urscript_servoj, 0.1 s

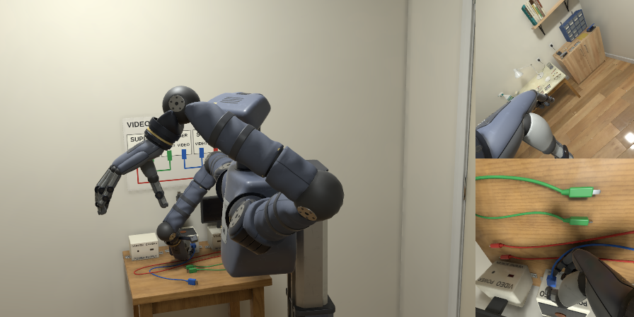R joints 73 88 -123 96 45 -78 -27, 197 -688 44, -48 -87 -9, 10 5 -99, 13, tips 15 28 124, 15 67 125, 6 44 74, -10 40 66, -22 40 59. L joints 35 120 9 108 121 -86 20, 337 402 548, 0 0 -100, -100 0 0, 96, tips 15 12 123, 21 -106 124, 4 -106 125, -13 -107 122, -28 -104 102. Torso joints 722. Base. Camera 254 1545 880, -11 -97 -21, -99 12 -3
servoj([1.2766, 1.5342, -2.1501, 1.6822, 0.7838, -1.3603, -0.4644]) # right
rq_move(222) # right
set_thumb([0.015, 0.028, 0.124]) # right
set_index([0.015, 0.067, 0.125]) # right
set_middle([0.006, 0.044, 0.074]) # right
set_ring([-0.010, 0.040, 0.066]) # right
set_little([-0.022, 0.040, 0.059]) # right
servoj([0.6082, 2.1031, 0.1551, 1.8897, 2.1080, -1.5025, 0.3531]) # left
rq_move(0) # left
set_thumb([0.015, 0.012, 0.123]) # left
set_index([0.021, -0.106, 0.124]) # left
set_middle([0.004, -0.106, 0.125]) # left
set_ring([-0.013, -0.107, 0.122]) # left
set_little([-0.028, -0.104, 0.102]) # left
set_torso([0.722])
set_base([0.000, 0.000, 0.0000])

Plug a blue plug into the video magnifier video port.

servoj([1.2829, 1.5356, -2.1380, 1.7116, 0.7841, -1.3833, -0.4577]) # right
rq_move(220) # right
set_index([0.014, 0.068, 0.126]) # right
set_ring([-0.010, 0.041, 0.066]) # right
set_little([-0.022, 0.039, 0.059]) # right
set_base([0.000, 0.000, -0.0004])
